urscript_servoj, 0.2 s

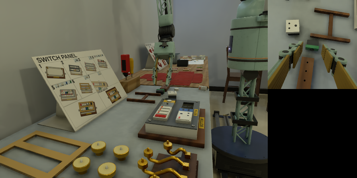R joints -33 66 121 -52 -37 -8, 528 517 66, -2 55 -83, 100 3 0, 57. Torso joints 345. Base. Camera 284 1505 304, 38 -89 -26, -92 -38 -5
servoj([-0.5810, 1.1434, 2.1069, -0.8998, -0.6451, -0.1482])
rq_move(173)
set_torso([0.345])
set_base([0.000, 0.000, 0.0000])

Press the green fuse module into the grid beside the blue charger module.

servoj([-0.5852, 1.1457, 2.1067, -0.8863, -0.6406, -0.1562])
set_base([0.000, 0.000, 0.0001])
